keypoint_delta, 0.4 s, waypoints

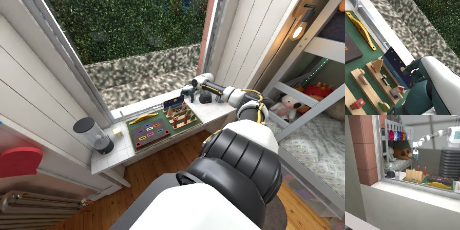R 105 572 657, 0 100 0, -76 -1 65, 54, tips 15 0 124, 15 94 125, 6 44 74, -10 40 66, -21 39 60. Base. Head -47 49. Camera 1549, 0 76 66, 100 0 0

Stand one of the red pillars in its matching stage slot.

R476512478484499528514499470t500520500i500479500m500500500r500500500l500500500 B500500500 E500500
